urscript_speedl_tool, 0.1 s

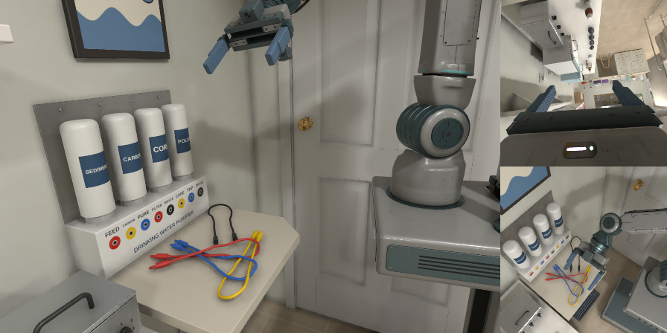R -17 -21 526, -39 57 -72, 86 -5 -51, 110. Base. Camera 424, -2 29 96, 100 6 0

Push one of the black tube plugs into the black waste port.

speedl(in_tool([0.019, -0.029, -0.004, -0.04, 0.11, -0.68]), a=5)
rq_move(0)
set_base([0.000, 0.000, 0.00])
